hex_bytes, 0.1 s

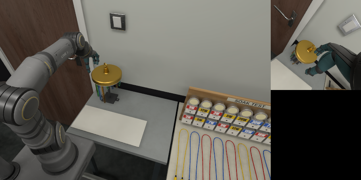R -202 483 669, 0 100 0, 29 0 96, 60, tips 12 3 105, 20 75 105, 6 75 105. Base. Camera 847, 1 69 72, 100 -1 0

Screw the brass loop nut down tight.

done
